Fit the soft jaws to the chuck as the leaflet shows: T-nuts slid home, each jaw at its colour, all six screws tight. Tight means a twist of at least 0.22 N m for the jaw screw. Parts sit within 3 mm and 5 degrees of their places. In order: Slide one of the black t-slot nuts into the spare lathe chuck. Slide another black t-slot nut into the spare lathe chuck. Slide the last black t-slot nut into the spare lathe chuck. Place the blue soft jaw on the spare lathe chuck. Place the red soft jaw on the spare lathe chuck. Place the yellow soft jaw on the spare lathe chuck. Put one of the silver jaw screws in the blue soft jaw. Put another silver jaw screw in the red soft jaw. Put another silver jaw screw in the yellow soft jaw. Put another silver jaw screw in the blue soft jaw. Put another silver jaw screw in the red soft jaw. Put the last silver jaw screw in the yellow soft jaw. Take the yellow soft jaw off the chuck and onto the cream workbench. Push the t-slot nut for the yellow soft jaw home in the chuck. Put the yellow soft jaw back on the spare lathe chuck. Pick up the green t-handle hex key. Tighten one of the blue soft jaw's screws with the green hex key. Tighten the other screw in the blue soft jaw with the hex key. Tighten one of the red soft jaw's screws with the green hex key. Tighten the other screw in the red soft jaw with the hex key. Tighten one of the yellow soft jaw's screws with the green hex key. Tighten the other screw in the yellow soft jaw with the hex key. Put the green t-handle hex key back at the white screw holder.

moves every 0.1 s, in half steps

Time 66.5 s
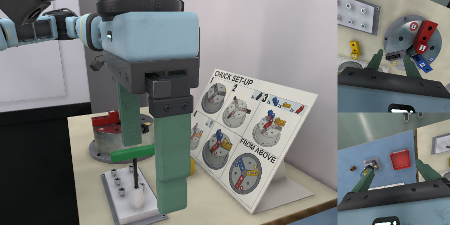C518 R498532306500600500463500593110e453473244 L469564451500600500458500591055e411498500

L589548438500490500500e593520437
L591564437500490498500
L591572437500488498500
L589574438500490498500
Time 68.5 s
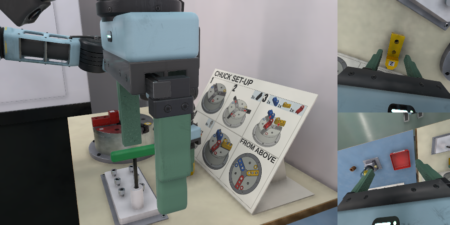C518 R498532306500600500463500593110e453473244 L509599422500600500445500584058e446521459

L500520498
L500514500
hold
L500502500
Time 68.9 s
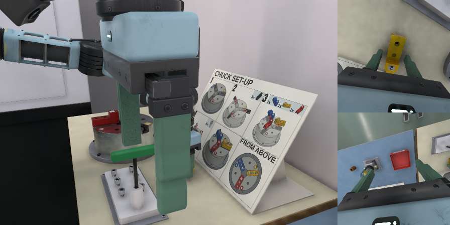C518 R498532306500600500463500593110e453473244 L509603422500600500445500584058e446523458

L500500500500500500483
L500502500
hold
hold
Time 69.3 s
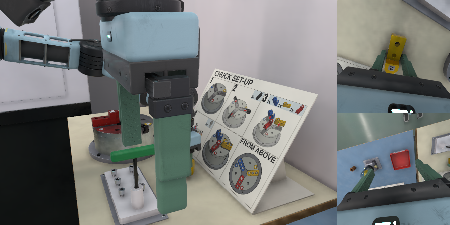C518 R498532306500600500463500593110e453473244 L509603421500600500445500584041e446523457

L500500500500500500460
hold
hold
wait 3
L498490500
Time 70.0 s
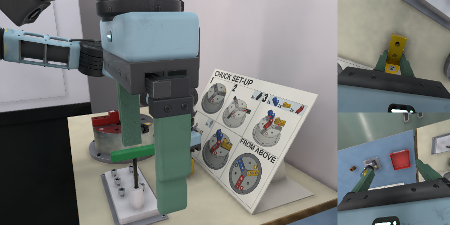C518 R498532306500600500463500593110e453473244 L509603421500600500445500584032e446523457

L496478503500494500500
L488456514500476500500
L476436525498458500500
L461418541498438500500
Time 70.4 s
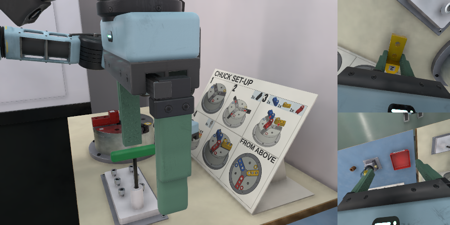C518 R498532306500600500463500593110e453473244 L507594424500600500432500573032e444517464

L447408556498424500500
L440408565498418500500e448436584
L435416570498416502500
L432434573500414502500
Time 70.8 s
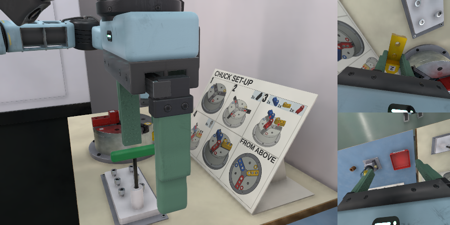C518 R498532306500600500463500593110e453473243 L494575438501600500402501521032e432504483

L434454573500414502500
L434474573498416502500
L435490570498416500500
L442498563500418502500
